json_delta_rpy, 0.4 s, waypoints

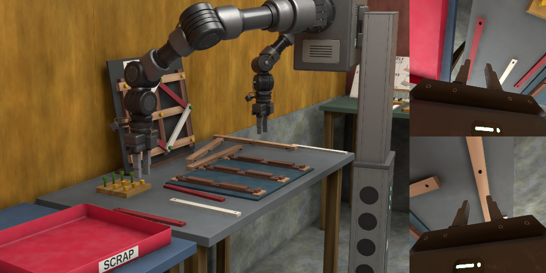R 406 -442 872, 0 0 -100, -22 -98 0, 39. L 481 560 933, 0 0 -100, -15 -99 0, 34. Base. Camera -352 2195 1432, 35 -91 -21, -93 -36 0

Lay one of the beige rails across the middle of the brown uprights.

{"right": {"position": {"x": 5.4, "y": -19.4, "z": -26.0}, "rotation": {"roll": -0.3, "pitch": -0.1, "yaw": -0.5}}, "left": {"position": {"x": 0.2, "y": 0.5, "z": -0.3}, "rotation": {"roll": 0.0, "pitch": 0.0, "yaw": 0.2}}, "base": {"forward": 0.0, "left": 0.0, "turn_left": 0.1}}
